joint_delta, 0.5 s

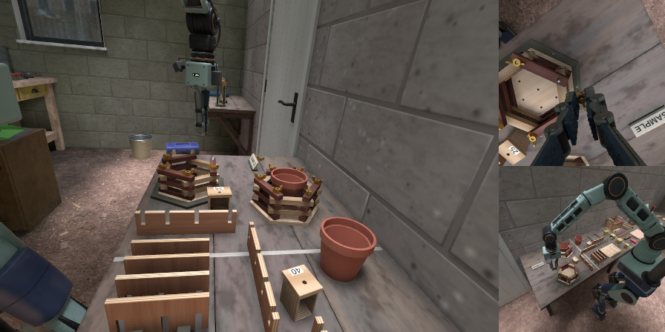R joints -42 53 20 84 -22 47 -92, 357 471 147, 0 0 -100, 31 95 0, 11. Torso joints 364. Base. Camera 379 -252 334, 16 91 -38, 99 -14 8

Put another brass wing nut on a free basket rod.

R572502606558382499072496 B500500500
